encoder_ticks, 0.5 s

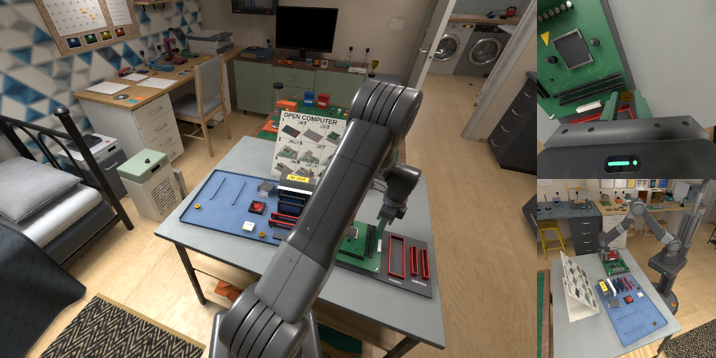R joints 41 57 74 0 49 87, 452 -424 51, 0 0 -100, 79 -62 0, 28. Torso joints 474. Base. Camera -84 -5 744, 76 -2 -65, -3 -100 0
2512,2697,2891,2048,2603,3041,28,474,0,0,2048

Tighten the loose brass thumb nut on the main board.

2512,2698,2889,2048,2606,2273,28,474,0,0,2048
